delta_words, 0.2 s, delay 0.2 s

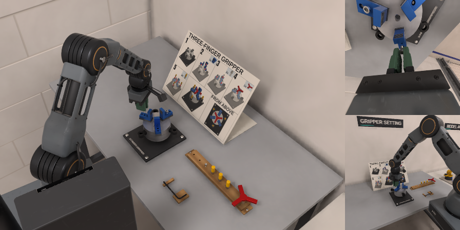R -127 1008 1031, 1 100 0, -39 0 -92, 8. Base. Camera 1162, -1 72 70, 100 1 0

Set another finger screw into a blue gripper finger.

R down 16 near 1 tipaway 0 close 8 B500500500
